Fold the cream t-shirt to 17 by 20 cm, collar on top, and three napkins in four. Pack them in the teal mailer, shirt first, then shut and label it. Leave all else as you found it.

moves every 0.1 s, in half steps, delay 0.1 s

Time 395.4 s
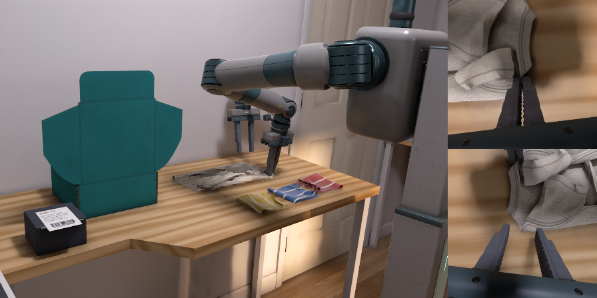C516 R529624674510598482410502457045e603535697 L551636644488599507575504566005e498538589

R504542482513462519500e509510504 L500498496519502517500
R502534486512468516500 L499498497516502514500
R502526490511476514500 L499498497511500509500
R502526495 L501498498508500506500
R502528496
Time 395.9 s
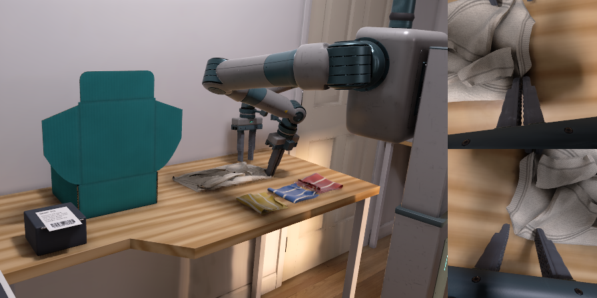C516 R529632671502600492423496437045e606537698 L551636644477595520575504565005e500538591

R502528496
R502522496
R501516498
R501510498
hold
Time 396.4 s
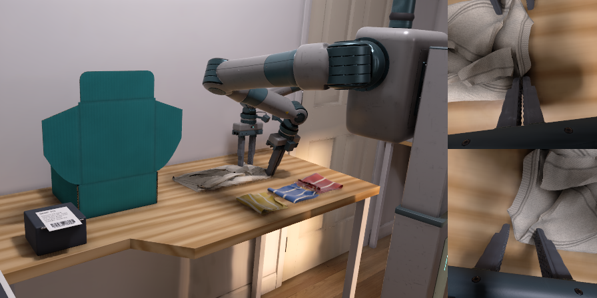C516 R529637671500600493425495435044e606540697 L551636644476595521575504566005e500538591

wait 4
L498500499
hold
hold
R501508498501500498496
R499508497501500498492
